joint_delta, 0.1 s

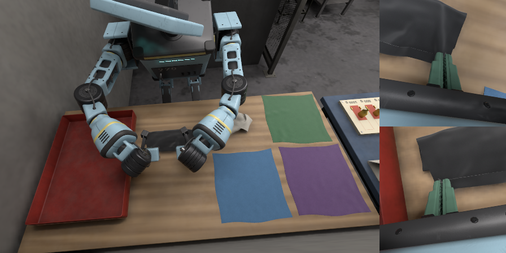R joints 128 17 -102 59 -58 110 -137, 539 -149 878, -56 -1 -83, 0 100 -1, 3. L joints 125 -1 -97 41 -60 111 -134, 543 32 879, -55 0 -83, -1 100 0, 3. Torso joints 324. Base. Camera 862 28 1597, -51 1 -86, 8 100 -4

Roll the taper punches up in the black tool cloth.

R498499499498499499499502 L496495499490498503495502 B500500500
